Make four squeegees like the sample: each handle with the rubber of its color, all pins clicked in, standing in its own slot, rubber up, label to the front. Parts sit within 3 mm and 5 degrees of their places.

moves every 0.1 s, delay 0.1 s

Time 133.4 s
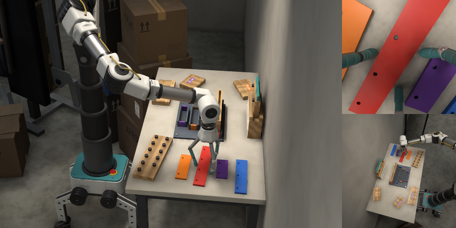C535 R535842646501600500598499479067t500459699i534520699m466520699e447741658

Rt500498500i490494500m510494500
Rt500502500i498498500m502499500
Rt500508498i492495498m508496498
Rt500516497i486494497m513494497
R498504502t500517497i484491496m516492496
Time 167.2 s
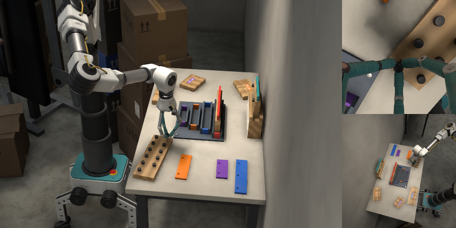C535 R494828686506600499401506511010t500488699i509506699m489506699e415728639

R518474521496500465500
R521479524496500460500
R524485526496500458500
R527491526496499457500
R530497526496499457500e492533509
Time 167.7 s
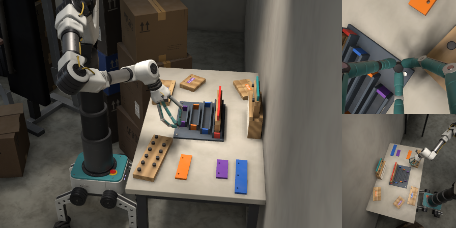C535 R506819692553585492416553510010t500488699i509506699m489506699e405732639

R533502526496498457500
R536508525496498456500
R539511524496498457500
R539514520496499460500
R537514516497499467500
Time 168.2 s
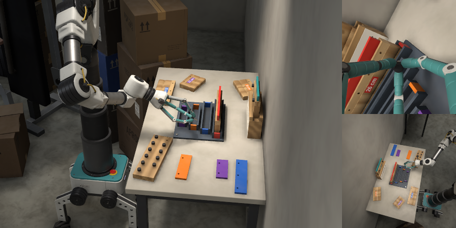C535 R522818700589545489455589505010t500488699i509506699m489506699e407748645

R532512510498499476500
R526509506498499484500
R519506502499499490500
R512503501499499494500
R506501500
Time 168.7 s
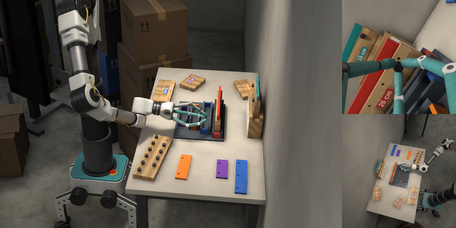C535 R536821703599512488488599502010t500489698i509505699m489506699e414764657

R502500501
hold
hold
hold
R502498501
R504499501m517491493
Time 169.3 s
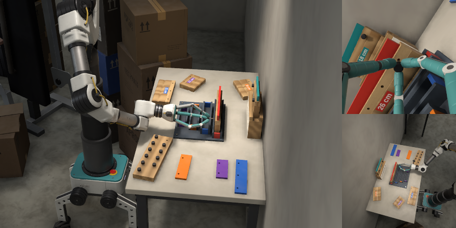C535 R538821703599510489490599501010t500489698i509505699m489506699e414765658

R506499501
R506499501
R507499501
R508499500
R510499500
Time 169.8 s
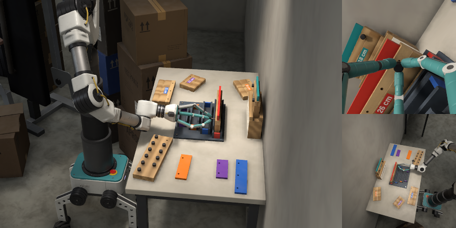C535 R540821703599510489490599501010t500489698i509505699m489506699e415765659

R510499500e508499502
R507499500e507499501
Re505499500
R501499501
Ri483492493m517490493
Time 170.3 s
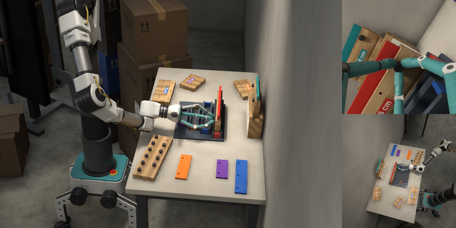C535 R544822703599510489490599501010t500489698i509505699m489506699e418765659

hold
hold
Rt500506499i491496497m509495497
Rt500499500i500499500m501500500
Ri501500500m499500500
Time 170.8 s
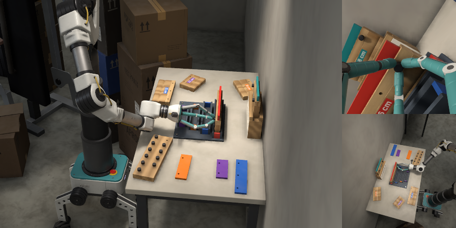C535 R544822703599510489490599501011t500488699i509506699m489507699e418765659

Rt500498500i501500500m499501500
Rt500498500i501501500m498500500
Rt500497500i502501500m498501500
Ri503502499m497501499
hold
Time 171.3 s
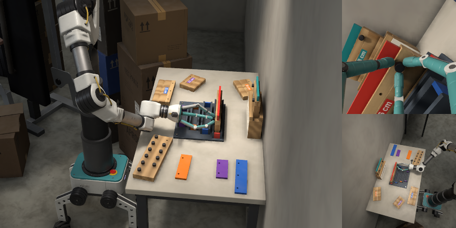C535 R544822703599510489490599501018t500485699i512507700m486508699e418765659

Rt500498500i504502500m499501500
Rt500498501m499501501
R496499501t500497501
R491499502
R487499503
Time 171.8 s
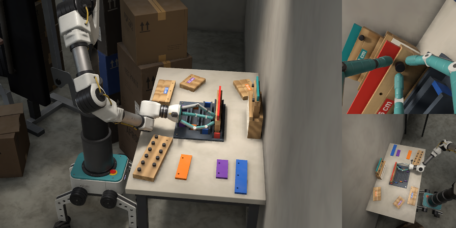C535 R543822703599510489490599501025t500481700i516509699m484510700e418765659

R484500503
R487498507
R492494514
R499492517
R504493513
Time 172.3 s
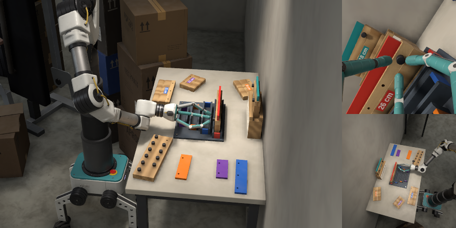C535 R539821706599510489490599501025t500481700i516509699m484510700e416766659

R508495506500501499500
R512496501
R515497500
R517497500500500500500
R516497499
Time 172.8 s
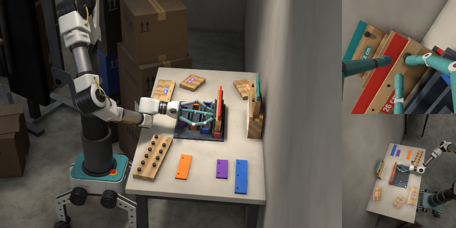C535 R544820707599510488490600501025t500481700i516508698m484510700e418767661

R515497499
R515497499i502502502
Ri503503504
hold
Ri505504506
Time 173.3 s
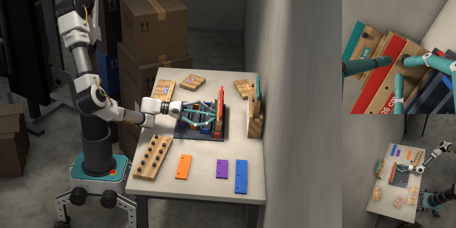C535 R545820706599511487489599501023t500481700i514507696m484510700e419768662

Ri505505507
Ri506505507
Ri506506508
R511497501i507506507
R508497502i507507507
R501496502500499500500i508507507
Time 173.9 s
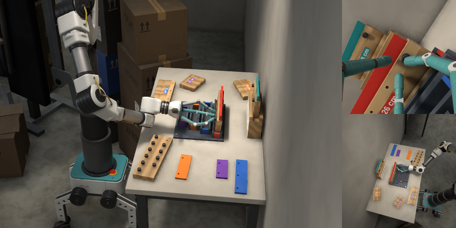C535 R544820707599511487489599501024t500481700i515508698m484510700e419768662

R493494502500499503500i508507506e495489489
R482490501501499511500i507507505
R471487499502499519500
R463483497504499529500i499499498
R460482495505500537500i495496496
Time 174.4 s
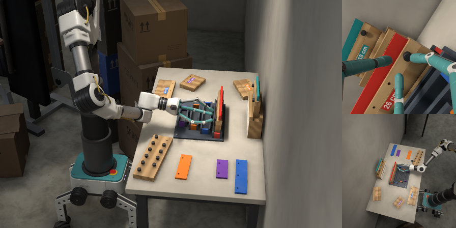C535 R539818707596524488476597503031t500481700i523515705m484510700e414760654

R464484494505500542500i495495496
R468489494505499543500i497497497
R471493493504499544500
R472495492504499544500
R472495492505499545500
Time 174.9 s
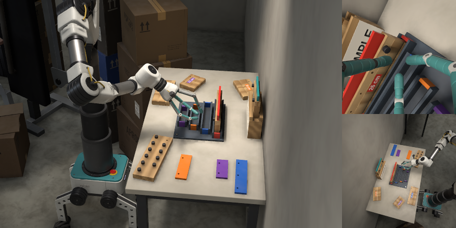C535 R524816703568573491428569509025t500481700i517510699m484510700e417742644

R470496491505499546500
R467496490505500546500
R461496488505500541500
R454498485504500533500e507479496
R445506482503500522500
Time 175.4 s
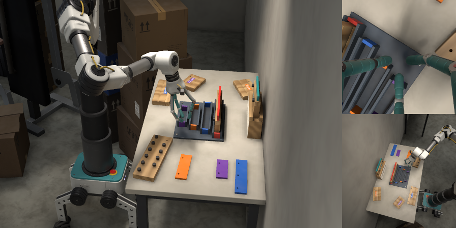C535 R508817698515599498402515512025t500481700i517510699m484510700e426731643

R440515480
R442524480501500506500
R449528483
R463524488
R475518493
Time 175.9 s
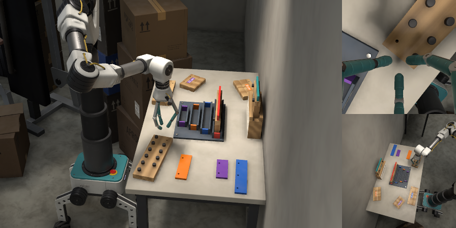C535 R485825690501600500401501511025t500481700i517510699m484510700e413727638

hold
hold
hold
hold
R499500501
R499503501
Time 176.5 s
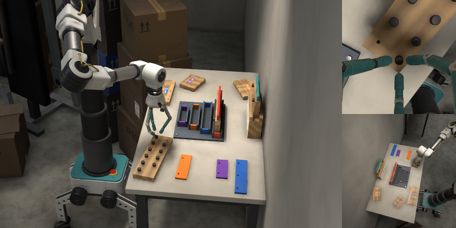C535 R481828689500600500401500511025t500481700i517510699m484510700e410726638

R499508501
R499513501
R498517500
R499516500
R499512501499500500500
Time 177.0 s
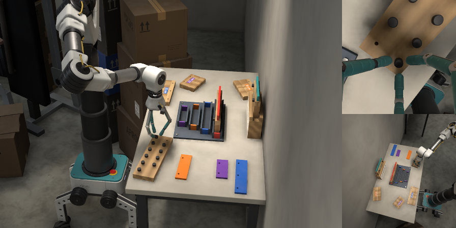C535 R481832689500600500401500512025t500481700i517510699m484510700e411728638

hold
hold
hold
hold
Rt500503500i498499500m503498500
Rt500505500i496498500m504497500
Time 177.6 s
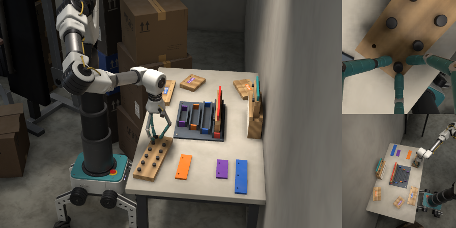C535 R480836689500600500401500512025t500481700i517510699m484510700e412730639

Rt500505500m505497500
Rt500505500i496498500m505497500
Rt500505500i496498500m505497500
Rt500501500i496498500m501499500
Ri496497500
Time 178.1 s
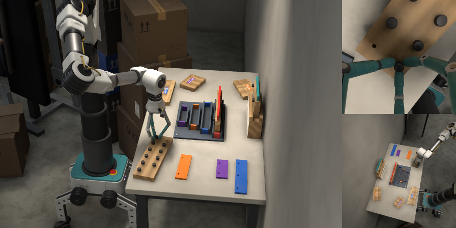C535 R480836689500600500401500511013t500487700i511507700m489507700e412730639

Rt500506498i495497498m508495497
Rt500512496i490494495m514492494
Rt500512496i490494495m515492494
Ri489493495
R499497501m513491495
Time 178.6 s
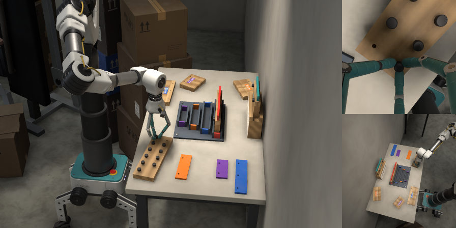C535 R481836689500600500401500511011t500488699i510506699m490507700e412730639

R499493501
R500485502500500499500
R502478504500500497500
R507472510499500491500
R514469517498500483500
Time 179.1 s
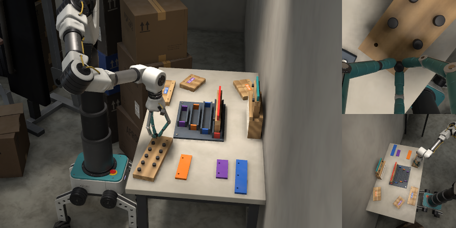C535 R481831689502600500401502512011t500488699i510506699m490507700e410727638

R523470526497500472500
R531474534496500464500t500511496i488493495m513490494
R537479539496500459500
R541485542496500457500t500513495i486492494m516488493
R546491543496499454500t500514495i484490493m518488492
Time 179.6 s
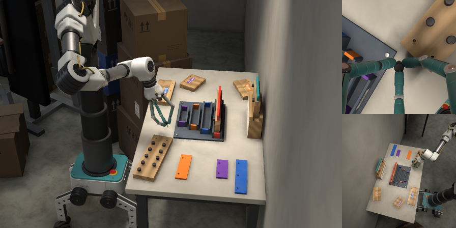C535 R493821698537593494408538511011t500489699i510506699m490506700e407730638

R550497543496499453500e509557524
R553503543495499452500e514564533
R555508542495499452500m518487492e518567541
R554512537495499456500e520562545
R550513530496498462500e522553544
